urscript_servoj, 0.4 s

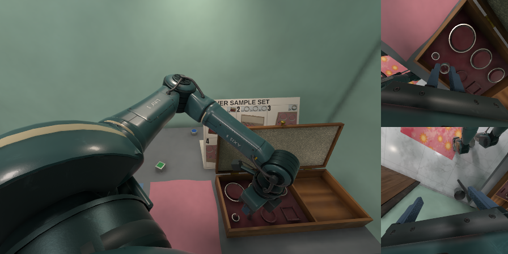R joints 30 109 -6 127 -62 99 -147, 277 -378 345, 0 0 -100, 0 100 0, 110. L joints 88 31 -108 113 -101 79 -15, 376 113 88, 1 10 -99, 99 -15 -1, 23. Torso joints 426. Base. Head 47 37. Camera 88 63 568, 54 59 -60, 74 -68 0
servoj([0.5152, 1.8938, -0.1021, 2.2080, -1.0821, 1.7335, -2.5647]) # right
rq_move(0) # right
servoj([1.5355, 0.5478, -1.8881, 1.9808, -1.7545, 1.3766, -0.2575]) # left
rq_move(202) # left
set_torso([0.426])
set_base([0.000, 0.000, 0.0000])
set_head([0.8288, 0.6496])

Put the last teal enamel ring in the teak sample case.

servoj([0.5159, 1.8932, -0.1040, 2.2071, -1.0824, 1.7330, -2.5657]) # right
servoj([1.5177, 0.5060, -1.8835, 1.9220, -1.7589, 1.3662, -0.2710]) # left
rq_move(220) # left
set_base([0.000, 0.000, 0.0001])
set_head([0.8263, 0.6494])
